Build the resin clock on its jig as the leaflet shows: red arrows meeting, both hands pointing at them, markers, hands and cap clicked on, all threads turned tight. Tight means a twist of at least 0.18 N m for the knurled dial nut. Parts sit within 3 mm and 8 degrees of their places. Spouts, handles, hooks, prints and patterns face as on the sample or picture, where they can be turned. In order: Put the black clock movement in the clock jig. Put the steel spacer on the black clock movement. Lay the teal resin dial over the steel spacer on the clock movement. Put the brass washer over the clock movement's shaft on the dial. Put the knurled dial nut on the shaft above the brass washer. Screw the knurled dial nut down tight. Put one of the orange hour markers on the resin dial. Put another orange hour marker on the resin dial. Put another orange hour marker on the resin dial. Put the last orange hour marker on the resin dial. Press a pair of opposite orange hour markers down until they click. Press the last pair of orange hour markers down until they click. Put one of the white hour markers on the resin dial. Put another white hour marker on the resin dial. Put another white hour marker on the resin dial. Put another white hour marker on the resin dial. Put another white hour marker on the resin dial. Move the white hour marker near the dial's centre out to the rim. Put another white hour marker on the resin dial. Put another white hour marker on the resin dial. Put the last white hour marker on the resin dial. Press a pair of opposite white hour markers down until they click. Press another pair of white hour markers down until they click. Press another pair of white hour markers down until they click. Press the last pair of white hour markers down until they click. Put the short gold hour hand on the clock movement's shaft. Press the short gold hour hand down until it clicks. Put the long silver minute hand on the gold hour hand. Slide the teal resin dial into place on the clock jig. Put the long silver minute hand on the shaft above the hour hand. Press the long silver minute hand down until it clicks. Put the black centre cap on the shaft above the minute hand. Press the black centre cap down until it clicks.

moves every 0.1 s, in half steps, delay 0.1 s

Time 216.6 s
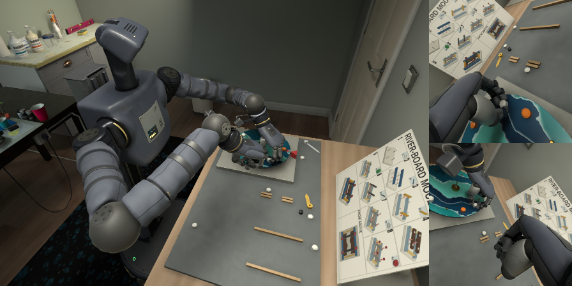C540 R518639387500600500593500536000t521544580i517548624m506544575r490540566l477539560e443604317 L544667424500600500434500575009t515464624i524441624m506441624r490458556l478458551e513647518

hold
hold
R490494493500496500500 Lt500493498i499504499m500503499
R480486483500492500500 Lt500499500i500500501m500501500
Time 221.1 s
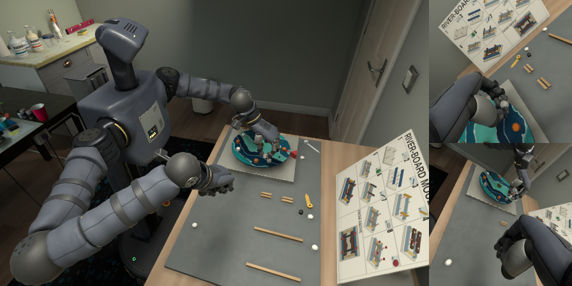C540 R491639361500600500563500578000t521544580i517548624m506544575r490540566l477539560e409611306 L538654421500600500410500543008t515466624i524442625m506444625r490460558l479459553e518640506

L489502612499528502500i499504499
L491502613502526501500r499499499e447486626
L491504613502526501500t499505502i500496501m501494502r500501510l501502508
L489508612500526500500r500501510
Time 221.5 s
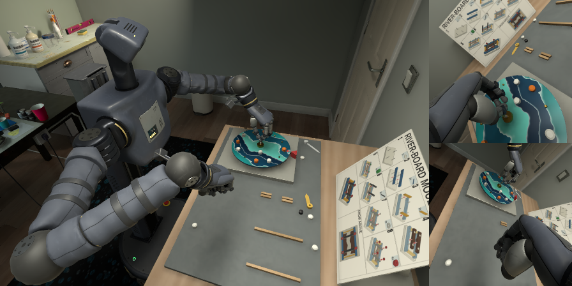C540 R491639361500600500563500578000t521544580i517548624m506544575r490540566l477539560e409611306 L536654447500600500422500563000t516458622i523445624m505448623r490459556l478459551e505637541

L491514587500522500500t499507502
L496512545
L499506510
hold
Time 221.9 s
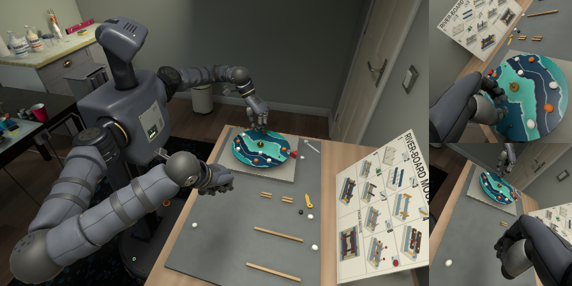C540 R491639362500600500563500578000t521544580i517548624m506544575r490540566l477539560e409611306 L535655462500600500430501572010t515465624i523441625m506441625r490460566l479461559e495634553

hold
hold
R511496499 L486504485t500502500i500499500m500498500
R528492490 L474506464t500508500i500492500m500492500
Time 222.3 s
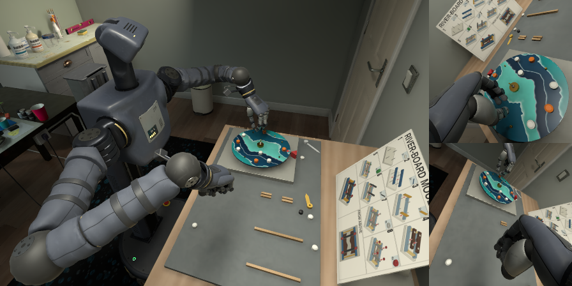C540 R491639361500600500563500578000t521544580i517548624m506544575r490540566l477539560e410611306 L535656462500600500430500572010t515466624i523441625m506441625r490460566l479461559e496635552

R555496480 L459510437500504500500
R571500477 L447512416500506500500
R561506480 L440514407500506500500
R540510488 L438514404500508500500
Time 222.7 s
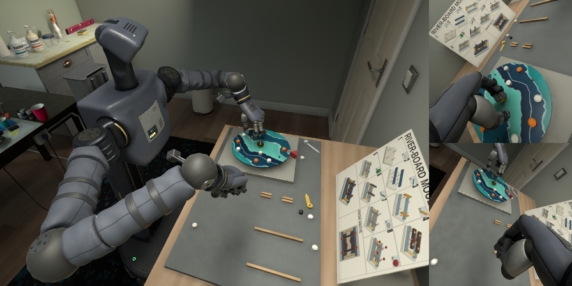C540 R504638357500600500563500578000t521544580i517548624m506544575r490540566l477539560e420611308 L526658447500600500432500574025t515473624i523433625m506433625r490460566l479461559e505641538

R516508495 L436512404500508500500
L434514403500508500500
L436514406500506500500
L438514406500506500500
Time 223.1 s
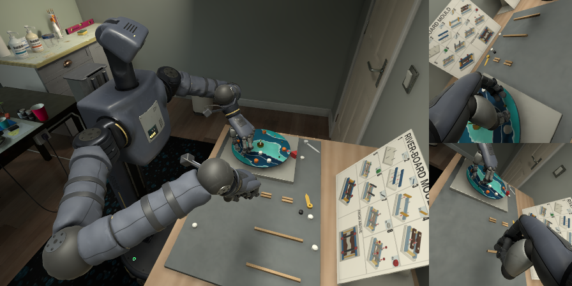C540 R508639356500600500563500578000t521544580i517548624m506544575r490540566l477539560e422611308 L515660429500600500436500577026t515473624i523433625m506433625r490460566l479461559e512646520

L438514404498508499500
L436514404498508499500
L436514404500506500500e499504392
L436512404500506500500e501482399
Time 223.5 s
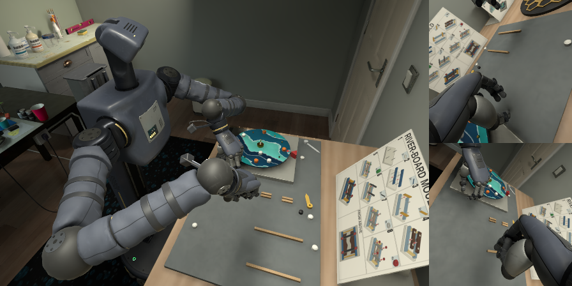C540 R508639356500600500563500578000t521544580i517548624m506544575r490540566l477539560e422611308 L500663406500600500440500580026t515473624i523433625m506433625r490460566l479461559e515649490

L438514404498508499500e497472405
L438514406498508499500e488482408
L438514406500508500500
L438514406500506500500e474482410
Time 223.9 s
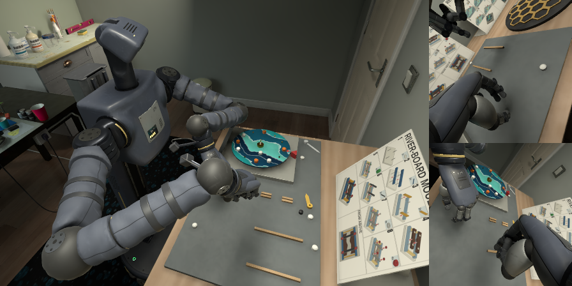C540 R508639356500600500563500578000t521544580i517548624m506544575r490540566l477539560e422611308 L489666388500600500444500583026t515473624i523433625m506433625r490460566l479461559e514645474

L438518406498506499500e482454419
L442520412498506499500e482440425
L458522436e486450447
L473524460e488478471
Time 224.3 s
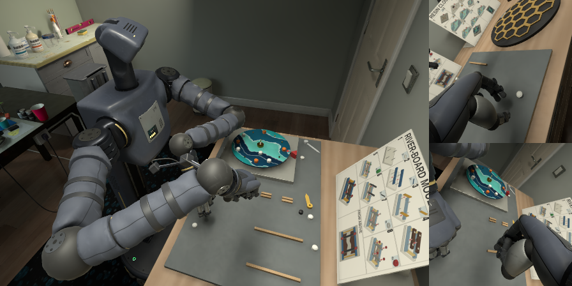C540 R507639356500600500563500578000t521544580i517548624m506544575r490540566l477539560e422611308 L475670366501600501448500586026t515473624i523433625m506433625r490460566l479461559e507634451

L488516484
L495506496
hold
hold
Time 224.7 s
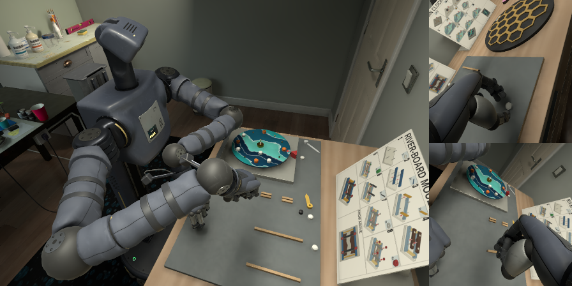C540 R508639356500600500563500578000t521544580i517548624m506544575r490540566l477539560e422611308 L473672362500600500448500586026t515473624i523433625m506433625r490460566l479461559e506634449

hold
hold
R497500501
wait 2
R497500501 L499516502
L500532500t500495500i500503500m500504500
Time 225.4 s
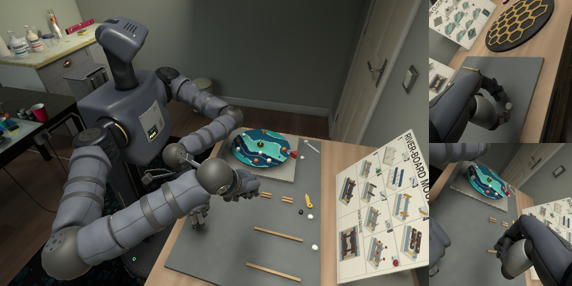C540 R507639356500600500563500578000t521544580i517548624m506544575r490540566l477539560e422611308 L473672362500600500448500586026t515473624i523433625m506433625r490460566l479461559e506634449

L500536500t500494500i500504500m500505500
L499528502500498500500i500504500m500505500
L497516501t500496500i500504500m500505500
L497506501i500504500m500503500
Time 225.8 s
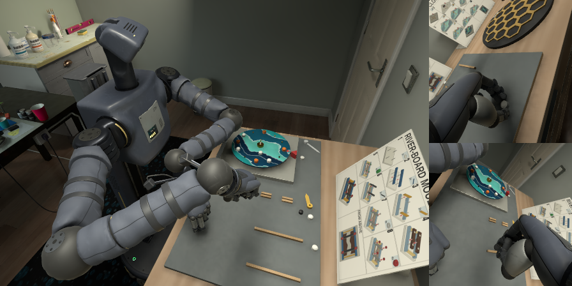C540 R507639356500600500563500578000t521544580i517548624m506544575r490540566l477539560e422611308 L473679362500600500448500585016t515468624i523436625m506438625r490460566l479461559e506637450

Lt501497499i500501500
Lt501491497i500503499m500504498r500500498l500500499
Lt502485495i499506498m499507497r500500497l500500497
L500502500t502482495i499507498m499507497
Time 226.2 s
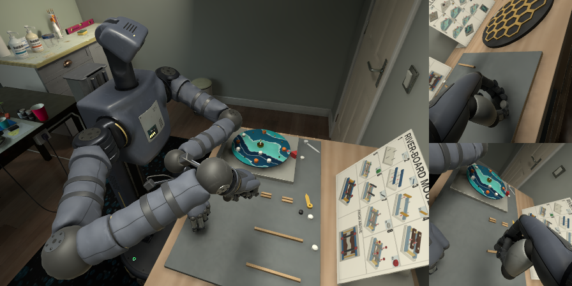C540 R507639356500600500563500578000t521544580i517548624m506544575r490540566l477539560e422611308 L473679363500600500448500585011t514466624i524440625m507441625r490460565l479461559e506638450

L503488503t502484495r500500497
L510472514i499507498r500500497l501499498
L526468542t501490497i499507498m500505498l501499498
L542474570t501493497i499505498m500504498r500500497l500499498e548474572
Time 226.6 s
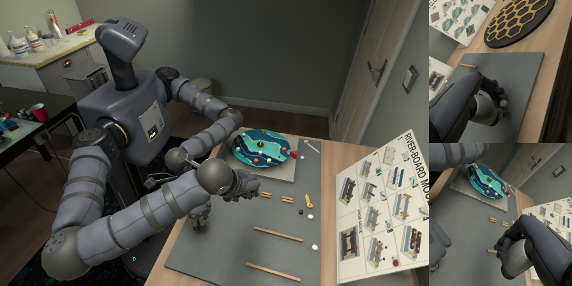C540 R507639356500600500563500578000t521544580i517548624m506544575r490540566l477539560e422611308 L474675364500600500448500585008t515463624i524439625m506442625r490460561l479460555e508636454

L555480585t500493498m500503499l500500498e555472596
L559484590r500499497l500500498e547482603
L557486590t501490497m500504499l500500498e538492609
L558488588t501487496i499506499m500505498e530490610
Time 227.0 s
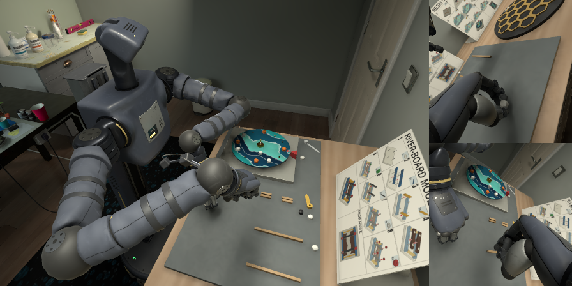C540 R508639356500600500563500578000t521544580i517548624m506544575r490540566l477539560e422611308 L485671380500600500448500585009t514465624i524440625m506442625r490459559l479460553e516632468

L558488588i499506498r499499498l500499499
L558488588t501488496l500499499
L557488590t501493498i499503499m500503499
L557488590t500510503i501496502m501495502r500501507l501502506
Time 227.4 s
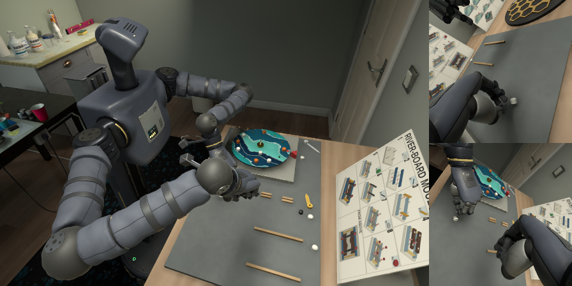C540 R507639356500600500563500578000t521544580i517548624m506544575r490540566l477539560e422611308 L498668399500600500448500585000t515455621i523445623m506446623r490458556l478459552e521630492

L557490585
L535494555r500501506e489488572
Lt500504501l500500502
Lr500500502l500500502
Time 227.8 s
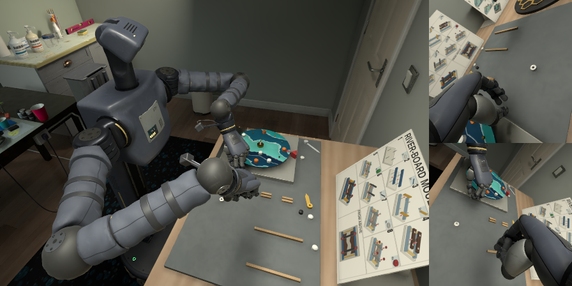C540 R508638356500600500563500578000t521544580i517548624m506544575r490540566l477539560e422611308 L509666416500600500448500585009t515464624i524441625m507441625r490459563l479461557e519627514

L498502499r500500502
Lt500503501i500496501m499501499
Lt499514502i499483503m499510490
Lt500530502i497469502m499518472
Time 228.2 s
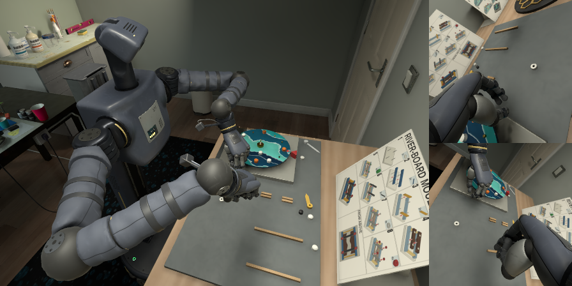C540 R507639356500600500563500578000t521544580i517548624m506544575r490540566l477539560e422611308 L509666415500600500448500585011t515466624i524440625m506441625r490460565l479461559e519627514

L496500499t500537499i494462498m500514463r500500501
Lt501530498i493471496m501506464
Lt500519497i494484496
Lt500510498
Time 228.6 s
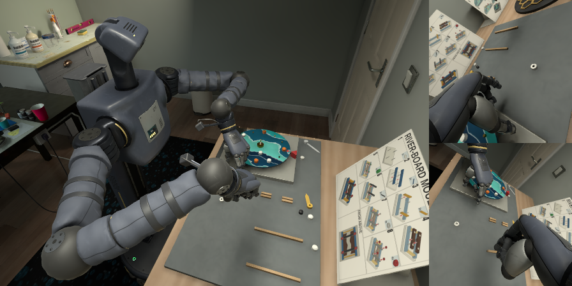C540 R507639356500600500563500578000t521544580i517548624m506544575r490540566l477539560e422611308 L509666415500600500448500585063t515506625i517397625m506458582r490460566l479461559e519627514

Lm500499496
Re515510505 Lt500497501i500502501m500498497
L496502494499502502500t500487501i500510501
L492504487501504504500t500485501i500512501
